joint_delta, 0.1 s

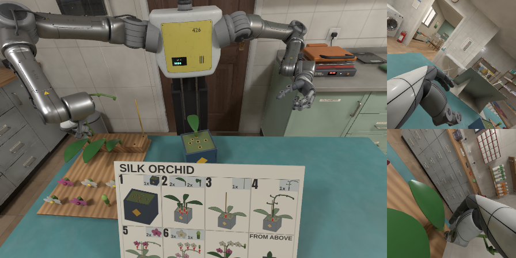R joints 92 80 -118 106 -91 97 -50, 385 -461 96, -45 8 -89, -17 -98 0, 9, tips 16 32 134, 16 69 135, 7 47 80, -11 44 72. L joints -44 71 13 141 55 -1 86, 423 352 201, 34 -90 -26, -93 -36 0, 61, tips 12 -12 134, 25 -90 135, 6 -89 135, -11 -44 71. Torso joints 772. Base. Camera 1025 -40 593, -78 4 -63, 8 100 -5

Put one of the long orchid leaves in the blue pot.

R494494500501492493505501t500500500i500500500m500500500r500500499 L500500500500500500500501t500500500i500500500m500500500r500500500 B500500500
